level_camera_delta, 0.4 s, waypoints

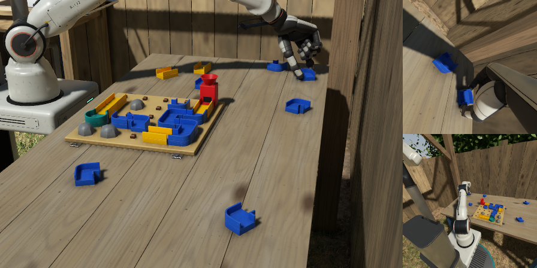R 340 516 1633, 35 89 -29, 64 0 77, 29, tips 21 31 177, 22 102 178, 9 62 105, -14 57 94, -31 55 85. Base. Camera 545, 0 42 91, 100 1 0

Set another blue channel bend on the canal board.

R487451490500509500483t501512498i501487497m500500494r500500496l501501495 B500500500
